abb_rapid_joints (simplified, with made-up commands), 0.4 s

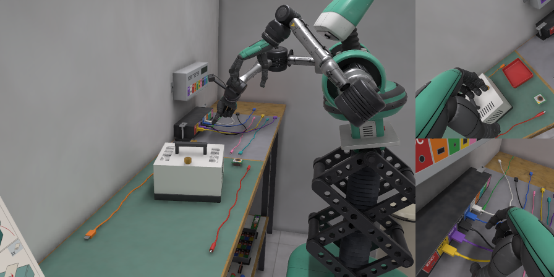R joints 103 13 -102 88 -120 106 -13, 573 -49 73, 42 5 -90, 8 -100 -2, 45, tips 15 7 120, 14 90 123, 6 44 74, -10 41 66, -21 39 59. L joints -30 84 85 131 94 -96 36, 373 332 307, 0 0 -100, -100 0 0, 61, tips 15 -9 125, 21 -85 126, 4 -85 125, -12 -86 122, -27 -87 110. Torso joints 192. Base. Camera 169 1622 538, 24 -92 -30, -97 -26 1
T_ROB_R: MoveAbsJ [103.1,13.0,-102.3,88.1,-120.4,106.2,-12.7], v10, fine, tool0;
T_ROB_R: g_MoveTo 44.5;
T_ROB_R: Set_thumb [14.9,7.2,119.6];
T_ROB_R: Set_index [14.4,89.8,123.0];
T_ROB_R: Set_middle [5.9,43.6,74.2];
T_ROB_R: Set_ring [-9.7,40.5,65.8];
T_ROB_R: Set_little [-21.0,39.3,59.3];
T_ROB_L: MoveAbsJ [-30.3,84.3,85.3,131.4,93.9,-96.0,36.0], v10, fine, tool0;
T_ROB_L: g_MoveTo 60.6;
T_ROB_L: Set_thumb [15.3,-9.2,124.5];
T_ROB_L: Set_index [20.9,-84.9,125.6];
T_ROB_L: Set_middle [4.1,-84.7,125.3];
T_ROB_L: Set_ring [-12.4,-85.6,121.6];
T_ROB_L: Set_little [-27.0,-87.1,109.5];
Set_torso [192.1];
Set_base [0.0,0.0,0.0];

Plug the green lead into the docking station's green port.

T_ROB_R: MoveAbsJ [108.2,28.8,-105.6,102.5,-120.7,94.2,-28.4], v200, fine, tool0;
T_ROB_R: g_MoveTo 58.7;
T_ROB_R: Set_thumb [14.6,-3.4,124.4];
T_ROB_R: Set_index [14.9,97.6,125.3];
T_ROB_R: Set_middle [5.8,43.8,73.7];
T_ROB_R: Set_ring [-9.8,40.6,65.2];
T_ROB_R: Set_little [-21.6,39.3,59.5];
T_ROB_L: MoveAbsJ [-30.4,84.3,85.2,131.5,93.8,-95.9,36.0], v10, fine, tool0;
T_ROB_L: g_MoveTo 60.7;
T_ROB_L: Set_thumb [15.4,-8.9,124.5];
T_ROB_L: Set_index [20.9,-84.4,125.6];
T_ROB_L: Set_middle [4.1,-84.4,125.3];
T_ROB_L: Set_ring [-12.4,-85.8,121.6];
Set_torso [193.1];
Set_base [0.2,0.0,0.0];
